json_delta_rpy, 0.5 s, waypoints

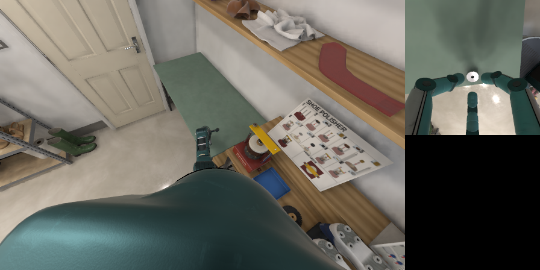R 544 133 55, 0 0 -100, -100 -7 0, 33, tips 0 -25 152, 22 13 152, -21 12 152. Camera 96 19 929, 49 14 -86, 27 -96 0

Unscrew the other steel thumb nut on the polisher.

{"arm": {"position": {"x": 10.8, "y": -81.3, "z": 128.1}, "rotation": {"roll": -0.3, "pitch": 0.4, "yaw": -32.7}, "grip": 0.24, "thumb": {"thumb_x": 0.0, "thumb_y": -0.9, "thumb_z": 0.0}, "index": {"index_x": 1.5, "index_y": 1.0, "index_z": 0.0}, "middle": {"middle_x": -1.5, "middle_y": 1.0, "middle_z": 0.0}}}
